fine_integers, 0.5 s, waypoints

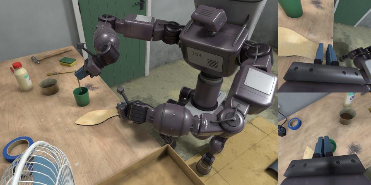R 767 -363 1048, 66 -54 -53, -64 -77 -1, 4. L 691 -177 907, -26 -85 -46, -95 30 0, 12. Camera 1164 331 1520, -61 -51 -61, -64 77 0
76739,-36292,104824,23449,-8578,13076,381,69088,-17744,90702,12711,-17252,7708,1163

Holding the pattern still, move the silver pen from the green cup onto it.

78436,-33294,105089,26655,-9894,8044,462,69089,-17730,90106,12765,-17311,7606,1163
